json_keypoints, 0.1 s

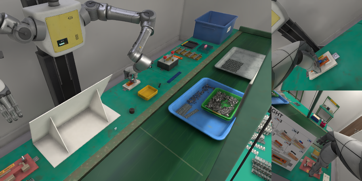R 493 -502 1049, 0 0 -100, 100 0 0, 104, tips 9 -10 133, 25 112 135, 7 113 135, -11 113 131. L 483 192 791, -4 0 -100, 100 -1 -4, 0, tips 18 -41 123, 19 -60 125, 7 -47 72, -11 -45 64. Base. Camera 1193 -588 1552, -51 59 -62, 76 65 0
{"right": {"points": [493.7, -501.9, 1169.2, 431.6, -501.6, 1049.3, 555.3, -501.6, 1049.1], "thumb": [8.8, -10.0, 133.1], "index": [24.9, 112.2, 134.9], "middle": [6.5, 112.7, 135.3], "ring": [-11.4, 113.1, 131.3]}, "left": {"points": [487.8, 192.2, 911.1, 493.1, 191.8, 790.8, 473.1, 191.9, 791.6], "thumb": [18.0, -40.8, 123.2], "index": [19.5, -59.8, 125.1], "middle": [7.3, -47.5, 71.5], "ring": [-10.7, -45.1, 63.7]}, "base": [0.0, 0.0, 0.000]}

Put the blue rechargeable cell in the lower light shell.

{"right": {"points": [493.6, -501.7, 1169.2, 431.6, -501.5, 1049.3, 555.3, -501.5, 1049.2]}, "left": {"points": [488.0, 192.1, 907.5, 493.5, 191.7, 787.2, 473.3, 191.9, 788.0], "thumb": [19.0, -45.9, 121.3], "index": [20.3, -54.1, 122.4], "middle": [7.3, -47.7, 72.3], "ring": [-10.6, -44.4, 64.5]}, "base": [0.0, -0.1, 0.000]}
